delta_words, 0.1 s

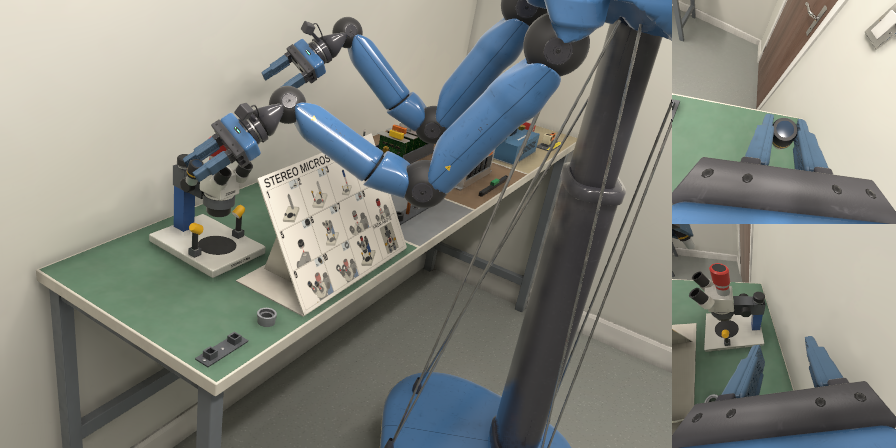R -95 508 1717, -75 55 -36, -63 -41 66, 55. L -213 571 1297, -75 53 -41, -63 -37 68, 29. Base. Camera 857, 5 46 89, 99 -11 0

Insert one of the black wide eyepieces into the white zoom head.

R right 1 L right 34 up 4 away 43 tipaway 3 ccw 4 tipleft 3 close 29 B500500500
